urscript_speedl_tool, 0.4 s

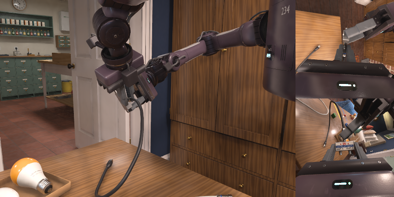R -61 133 658, -43 29 -85, -50 -86 -4, 54. L -52 126 621, 11 82 56, 73 -45 51, 11. Base. Camera 294, 0 20 98, 100 -1 0

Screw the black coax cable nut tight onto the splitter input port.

speedl(in_tool([0.000, 0.000, 0.000, 0.00, 0.00, 0.00]), a=5) # right
rq_move(162) # right
speedl(in_tool([0.000, 0.002, 0.000, 1.00, 0.00, 0.77]), a=5) # left
rq_move(237) # left
set_base([0.000, 0.000, 0.000])
